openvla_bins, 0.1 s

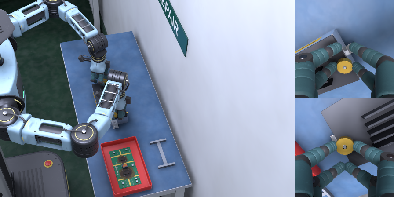R -123 69 1874, -3 64 77, 19 -75 64, 20, tips 18 -18 131, 19 19 131, -19 6 127, -19 -6 127. L -212 -84 1997, -3 64 76, 23 -74 63, 10, tips 19 14 131, 19 -12 130, -19 -20 131, -19 20 132. Base. Camera 2349, 3 -64 -77

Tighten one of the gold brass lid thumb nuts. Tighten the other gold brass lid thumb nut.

126 130 126 126 156 161 12 128 127 129 128 130 129 128 129 129 128 127 129 130 126 130 126 159 162 39 128 128 128 128 128 128 128 129 128 128 127 128 128 128 128
